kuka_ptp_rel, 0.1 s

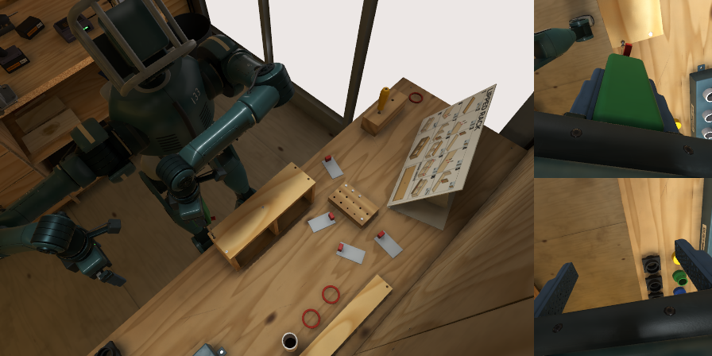R joints 120 87 -87 124 -69 115 -49, 293 -374 345, 0 1 -100, 100 0 0, 110. L joints 118 -7 -92 83 -62 87 -30, 343 -133 331, 0 -1 -100, 87 -49 1, 42. Torso joints 443. Base. Camera 767 -203 1147, -40 28 -87, 68 73 -8

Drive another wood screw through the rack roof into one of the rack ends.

L: PTP_REL {A1 -0.28, A2 0.01, A3 -0.25, A4 0.39, A5 -0.26, A6 -0.39, A7 0.23}
L: GRIP(31.6)
